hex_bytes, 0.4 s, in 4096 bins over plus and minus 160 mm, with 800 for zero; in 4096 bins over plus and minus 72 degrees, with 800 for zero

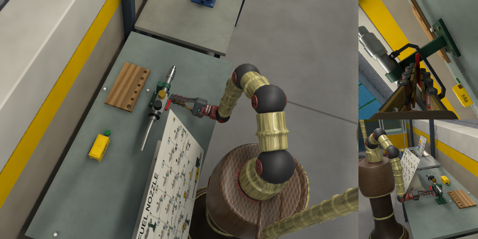R 104 1448 862, -95 -1 30, -16 86 -49, 7. Base. Camera 1556, 8 89 45, 100 -9 0

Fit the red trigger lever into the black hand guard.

7CF7AD87B80980C808FFF800800800
